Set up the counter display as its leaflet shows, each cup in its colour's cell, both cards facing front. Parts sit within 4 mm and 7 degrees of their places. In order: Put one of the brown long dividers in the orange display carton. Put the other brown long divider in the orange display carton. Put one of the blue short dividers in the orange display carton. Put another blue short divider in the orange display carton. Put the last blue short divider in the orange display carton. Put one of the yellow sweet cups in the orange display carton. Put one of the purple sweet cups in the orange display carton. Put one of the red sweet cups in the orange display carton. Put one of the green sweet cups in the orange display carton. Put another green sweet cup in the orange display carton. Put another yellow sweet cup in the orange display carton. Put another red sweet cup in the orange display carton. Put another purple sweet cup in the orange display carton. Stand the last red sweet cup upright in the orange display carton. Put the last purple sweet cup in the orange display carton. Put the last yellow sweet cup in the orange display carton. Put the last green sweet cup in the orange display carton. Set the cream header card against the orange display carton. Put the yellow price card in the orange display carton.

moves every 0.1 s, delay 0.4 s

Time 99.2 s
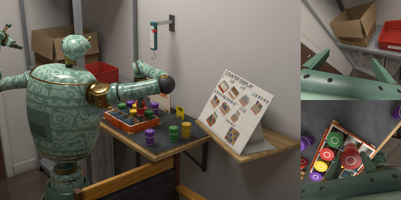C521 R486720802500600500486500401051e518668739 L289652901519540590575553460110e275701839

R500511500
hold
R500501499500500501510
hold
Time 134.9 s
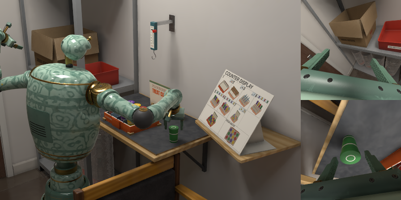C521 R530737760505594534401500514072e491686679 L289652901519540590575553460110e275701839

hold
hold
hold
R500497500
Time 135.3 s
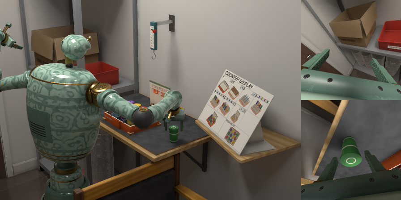C521 R530738760505594534401500514071e491686679 L289652901519540590575553460110e275701839

R500483500500500500495
R498469501500499500500e502500501
R494461505500496500500e505500504
R489460510500493500500
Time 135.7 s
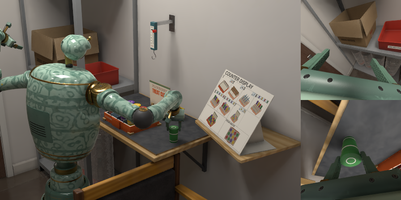C521 R530738760505594534401500514051e491686679 L289652901519540590575553460110e275701839

R480466516500488500500
R471475522500483501500
R466484526500481501500
R466490526500481500500
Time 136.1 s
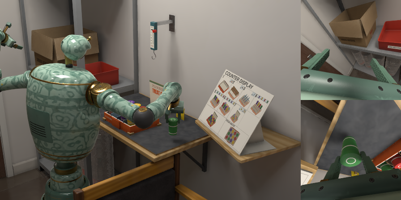C521 R527723762504594534400500509051e493685681 L289652900519540590575553461110e275701839

R466494526500480500500
R465495526501480501500
R466495525501480501500
R466494525500480501500
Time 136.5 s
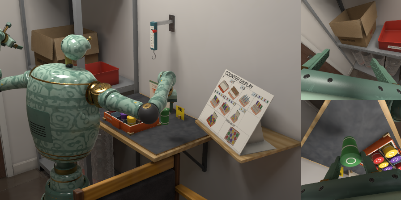C521 R514715772495594533401501483051e499682687 L289652901519540590575553461110e275701839

R466494525500480500500
R466495525501480500500
R466495525501481501500e516487533 Le500501500
R466495525500481501500e515485537
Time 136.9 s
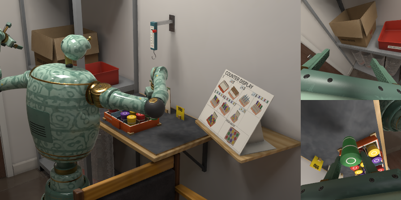C521 R500713783485594530410500455051e507679697 L289652900519540590575553461110e275701839

R466494525501480500500e513485540
R466495525501480501500
R467495525501481501500
R467495525500481501500
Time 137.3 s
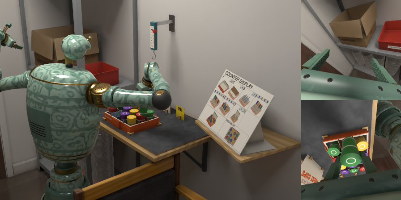C521 R486711793477594525427500432051e514673711 L289652900519540590575553461110e275701839

R466495525500480501500
R467495524501480500500
R467499524501481500500
R468505523501482501500e494495546
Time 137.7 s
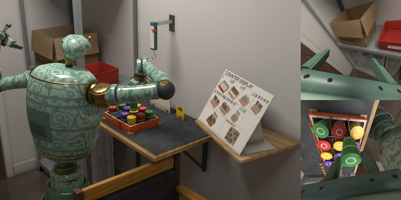C521 R472709804470594517450500413051e518669731 L289652900519540590575553461110e275701839

R475517519500485501500e495503537
R483527513501489500500e496508526
R491524506e499511513
R497515502e501508503
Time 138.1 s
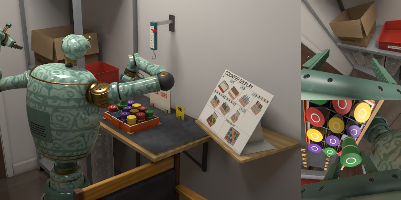C521 R458709814467594508477499403051e517665752 L289652901519540590575553461110e275701839

R500506500500500500500
hold
R500500500
hold
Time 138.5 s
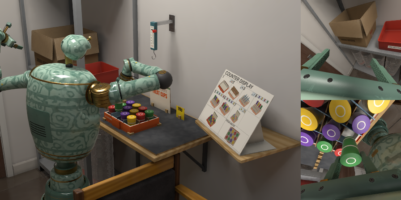C521 R453718818466594505486500401051e516669759 L289652901519540590575553460110e275701839

R500503499
R501517499
R501532499
R500539499
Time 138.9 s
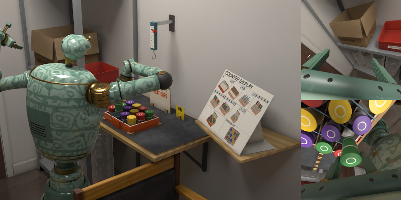C521 R453719818466594505486500401051e516669759 L289652901519540590575553460110e275701839

R500536499
R500523499
R500511499
hold
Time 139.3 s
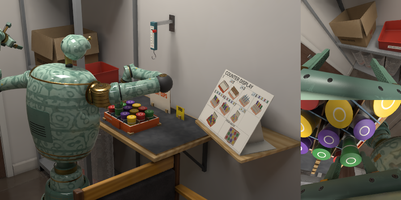C521 R453730818466594504486500401051e516675760 L289652901519540590575553460110e275701839

R500501500500500501510
hold
R500500500500500500500
hold
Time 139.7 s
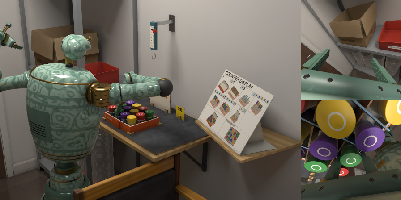C521 R453737818466594505486500401051e516679760 L289652901519540590575553460110e275701839

R500496499
R500483500
R503469502500501500500
R514465508500505502500
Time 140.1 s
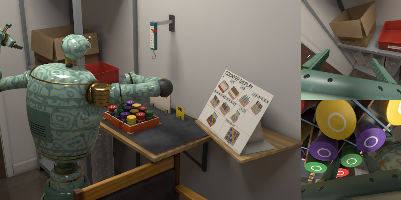C521 R453737818466594505486500401061e517679760 L289652901519540590575553460110e275701839

R527468516501509503465
R539476523501513505500
R546483527501515505500
R549487529502516505500
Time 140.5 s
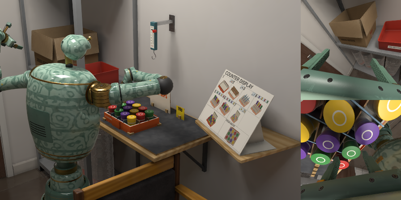C521 R456727819465593506483500401061e517674758 L289652901519540590575553460110e275701839

R549486530503516505500
R549486530503516505500
R549487529503516505500
R550487530503517505500e498496508
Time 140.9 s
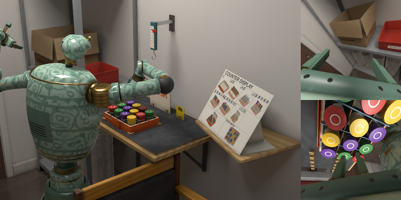C521 R474718830460590515464500407026e518673754 L289652901519540590575553460110e275701839

R550487530504517504500
R550486530504517503500
R550486530504516503500
R549487529505516503500
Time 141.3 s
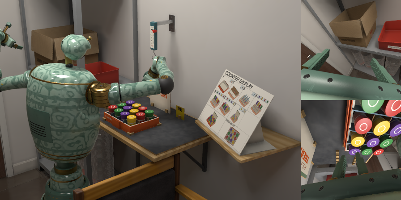C521 R495712842457586529443499418026e517673756 L289652901519540590575553460110e275701839

R544489526504515502500
R527493516503509501500
R510497507
hold
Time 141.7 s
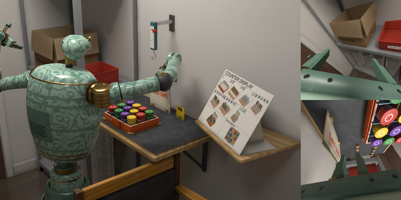C521 R516706855461581543425499433026e515672764 L289652901519540590575553460110e275701839

R500500500500501499500
hold
hold
R501514501
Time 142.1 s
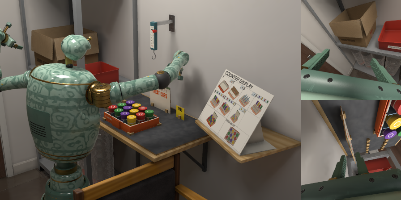C521 R523704859463579548421500439026e513671768 L289652901519540590575553460110e275701839

R502528501
R502534501
R501531500
R499522499
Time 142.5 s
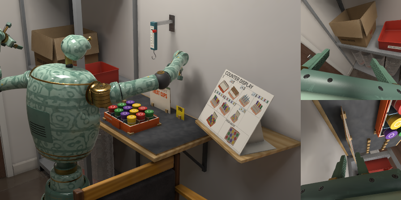C521 R523706859464580548420500440026e513672768 L289652901519540590575553460110e275701839

R499511499
hold
hold
R500500500500500500474
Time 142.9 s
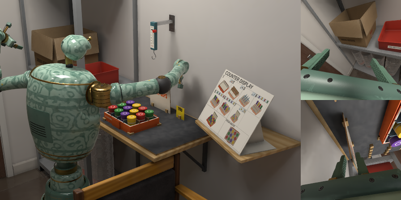C521 R524719859464580548420500440026e514679768 L289652901519540590575553460110e275701839

hold
hold
hold
R500497499
R500483499
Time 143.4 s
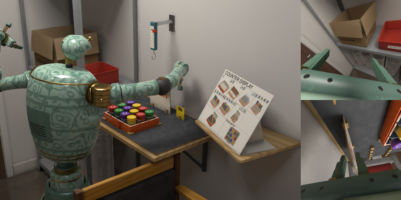C521 R524720859464580548420500440011e514680768 L289652901519540590575553460110e275701839

R498469497
R488466484
R478471470499500500500
R472476459
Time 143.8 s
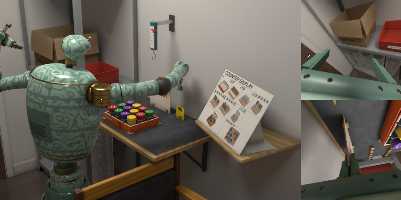C521 R524719859464580548420500440002e514678768 L289652901519540590575553460110e275701839

R469480455498499500500
R467482455498499500500
R467484456498500500500
R472493460498500500500
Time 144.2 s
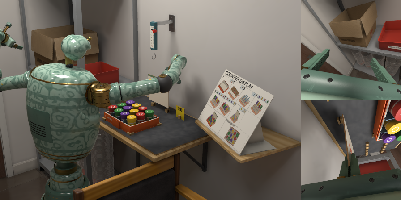C521 R518706851465580548420501440002e517673754 L289652901519540590575553460110e275701839

R478502468498499500500
R487504482
R494502494
hold
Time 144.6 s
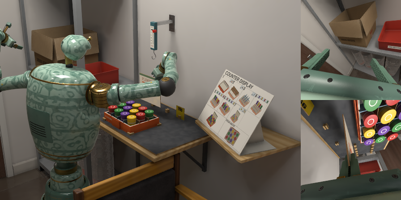C521 R504699833467582547419501441002e519672736 L289652901519540590575553460110e275701839

hold
R503507496
R505513493
R503512494e499501491
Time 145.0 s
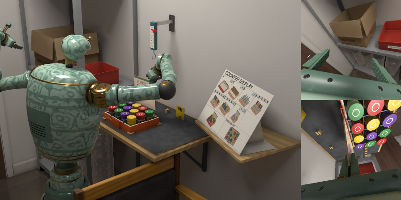C521 R499700826466583545420500440002e518672732 L289652901519540590575553460110e275701839

R501509497e499499494
R499508499e500502498
R500508500
R501504500
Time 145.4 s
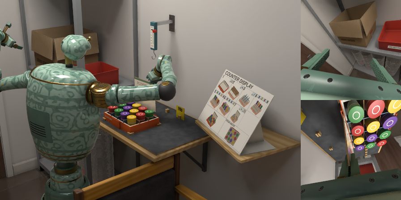C521 R501704825466583545420500440002e518673730 L289652901519540590575553460110e275701839

R501502500
hold
hold
R500495500
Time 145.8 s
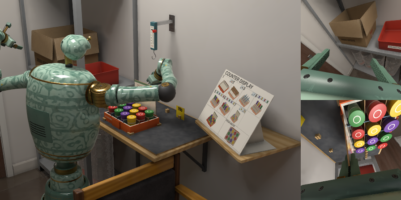C521 R501707824465582546420500440002e518674729 L289652901519540590575553460110e275701839

R500490500
R500491500
hold
hold
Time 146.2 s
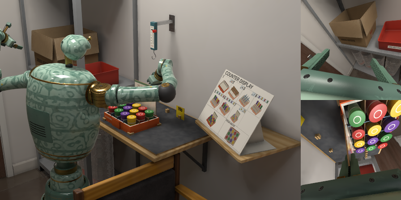C521 R501707824465582546420500440002e518674729 L289652901519540590575553460110e275701839

hold
R500501500
R500503500
R501506500
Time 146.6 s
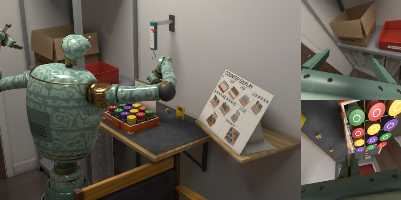C521 R501705824466583545420500440002e518673729 L289652901519540590575553460110e275701839

R500508500
R500505500
hold
hold
R497500504
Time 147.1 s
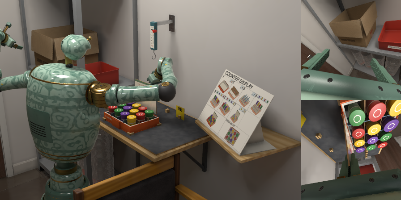C521 R501706824466583545420500440002e518674729 L289652901519540590575553460110e275701839

R494500507
R495503506
R499505502
R500507500
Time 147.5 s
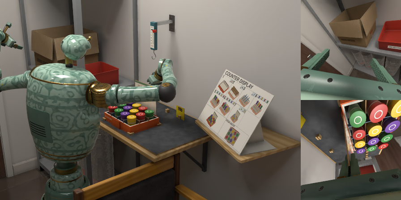C521 R501707825466583545420500440002e518674730 L289652901519540590575553460110e275701839

R500507499
hold
hold
R500500500
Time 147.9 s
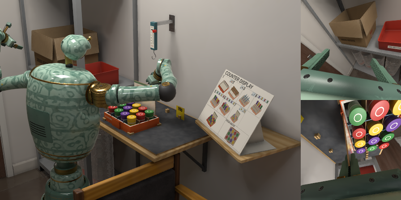C521 R500709826466583545420500440002e519675731 L289652900519540590575553460110e275701839

hold
R500501500501500501500
R502507497503500502500
R503513495504500503500
R502517496503500502500
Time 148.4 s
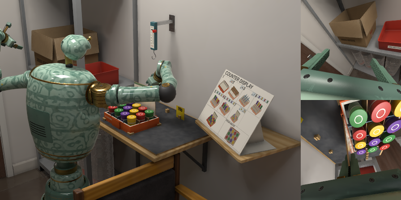C521 R500710826466583545420500440002e519675731 L289652901519540590575553460110e275701839

R501518498501500501500
R500513499
R500507499
hold
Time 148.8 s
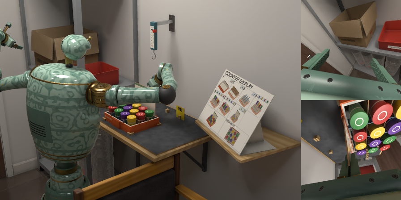C521 R501714825464580548420500440002e518679727 L289652900519540590575553460110e275701839

R500500500500500500513
hold
R499500500
hold
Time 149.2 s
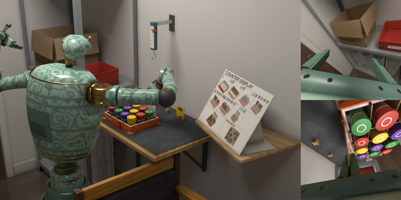C521 R501719825463580548420500440002e518680727 L289652901519540590575553460110e275701839

R500497499
R500483500
R501468500
R501461500
